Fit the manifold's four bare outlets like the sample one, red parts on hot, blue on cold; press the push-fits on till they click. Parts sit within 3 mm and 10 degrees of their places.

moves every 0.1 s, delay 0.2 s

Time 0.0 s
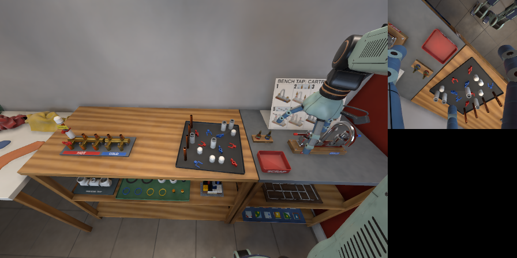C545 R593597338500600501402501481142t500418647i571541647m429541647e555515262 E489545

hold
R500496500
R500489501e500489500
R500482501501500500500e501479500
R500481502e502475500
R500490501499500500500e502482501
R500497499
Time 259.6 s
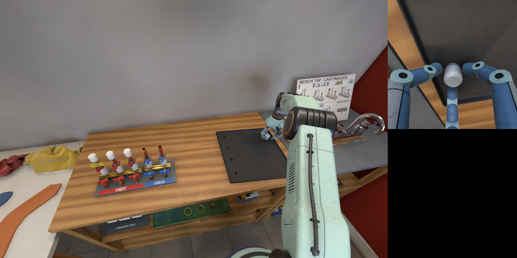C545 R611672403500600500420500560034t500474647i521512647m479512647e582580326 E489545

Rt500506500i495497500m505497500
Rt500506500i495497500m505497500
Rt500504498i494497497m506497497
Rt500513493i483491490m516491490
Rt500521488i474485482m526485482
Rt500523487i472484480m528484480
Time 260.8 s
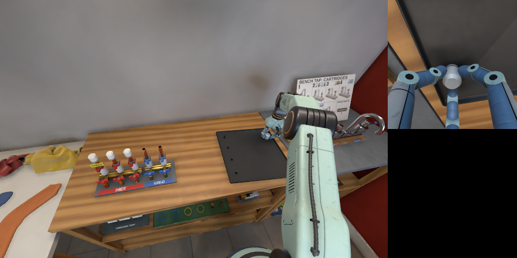C545 R611671403500600500420500560020t500482646i515509646m484510646e581579326 E489545

R460473486499497500500
R456475485499497500500
R455478485499497500500
R454480485
R453480484500498501500
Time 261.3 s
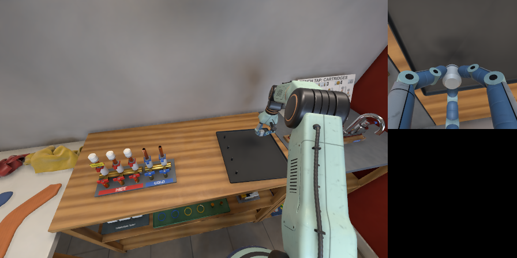C545 R592657396501600500418500557020t500482646i515509646m484509646e569556319 E489545

R453481484499497501500
R453482484499497501500
R453483484499497500500
R452483484499497500500
R452484484499498501500
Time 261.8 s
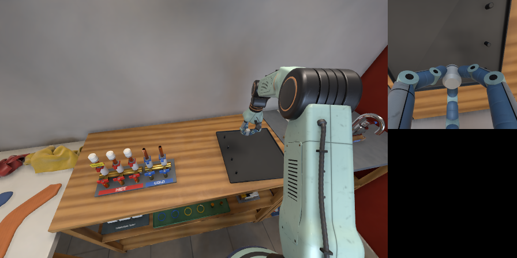C545 R566647387500600500415500553020t500482646i515509646m484509646e556542310 E489545

R453484484500498501500
R452484483500497500500
R452485483499497500500
R451486484499497501500
R452486484499497501500
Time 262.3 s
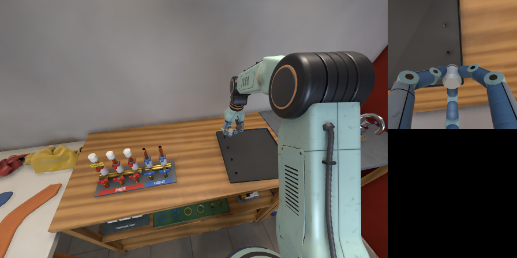C545 R540638378501600500412500548020t500482646i515509646m484509646e544533301 E489545

R451486484
R452487484500498500500
R451488483500497501500
R452488484500497501500
R452489484499497500500
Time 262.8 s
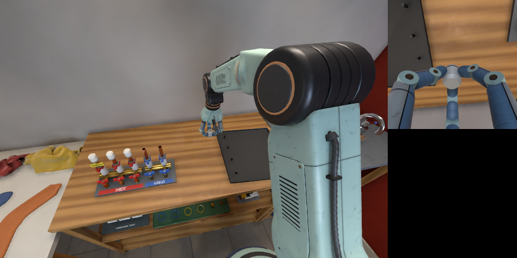C545 R516631370501600500411500545020t500482646i515509646m484509646e537530295 E489545

R451489484499497500500
R451490484500498501500
R451490483500498501500
R451491484500497501500
R451493484499497500500
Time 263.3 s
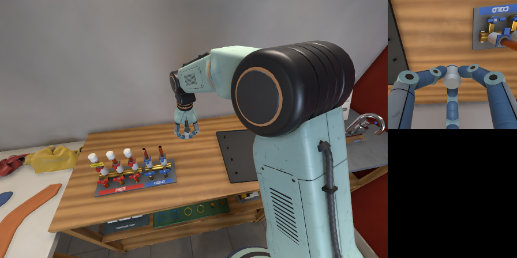C545 R489625361500600500408500540020t500482646i515509646m484509646e528529291 E489545

R450494484499497500500
R450495483500497501500
R452497483500498501500
R458502485500498501500
R466506489500498501500
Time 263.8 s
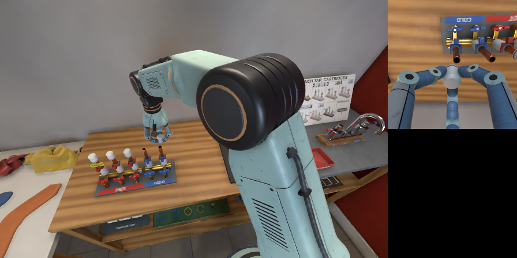C545 R459621351500600500406500535020t500482646i515509646m484509646e513534289 E489545

R478509493
R490509496500499500500
R497505499i474483482
hold
hold
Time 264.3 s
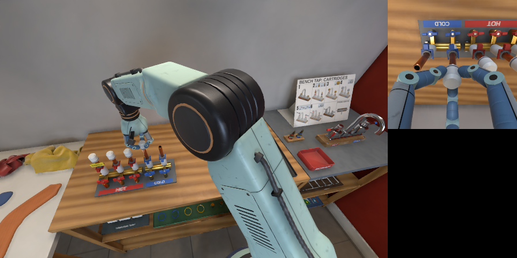C545 R446624346500600500405501532020t500482646i515509646m484509646e507538290 E489545

R500501500500500501500t500524486i470482478m530481477
R500503500t500526484i468481475m533480474
R501504500501500501500t500527483m533480473
R501505500502500501500i468481474
R500505499
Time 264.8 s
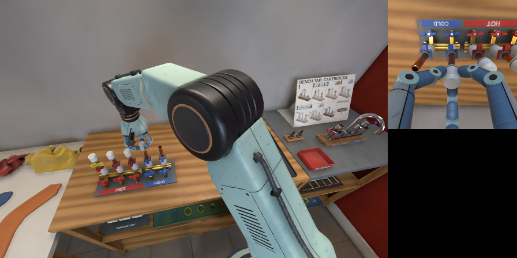C545 R446625346499600500405499532020t500482646i515509646m484509646e507538290 E489545

R499506500
R500506500
R500506500
R500506500
R500506500
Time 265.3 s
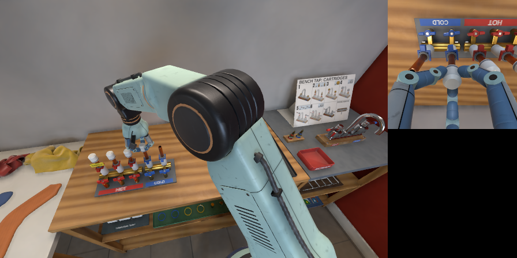C545 R446628346499600501405498532020t500483645i515509646m484510646e507538290 E489545

R500506500
R500506500
R500505500
R500505500
R500506500
